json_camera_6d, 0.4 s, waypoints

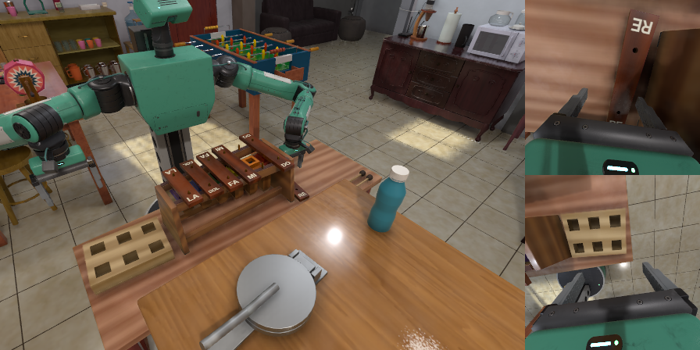R -509 45 767, -1 78 62, -78 38 -50, 110. L 122 -30 1237, -2 78 62, -84 32 -43, 91. Base. Camera 800, 2 -79 -62
{"right": {"position": [-0.509, 0.045, 0.767], "rotation": [0.624, 0.491, -0.608, -0.781, 0.378, -0.497], "gripper": 0.110}, "left": {"position": [0.122, -0.030, 1.237], "rotation": [0.535, 0.533, -0.656, -0.845, 0.319, -0.429], "gripper": 0.091}, "base": [0.000, 0.000, 0.000]}

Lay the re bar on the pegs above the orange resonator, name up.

{"right": {"position": [-0.510, 0.046, 0.767], "rotation": [0.624, 0.491, -0.608, -0.781, 0.378, -0.496], "gripper": 0.110}, "left": {"position": [0.112, 0.011, 1.257], "rotation": [0.523, 0.536, -0.662, -0.852, 0.312, -0.420], "gripper": 0.091}, "base": [0.000, 0.000, 0.000]}
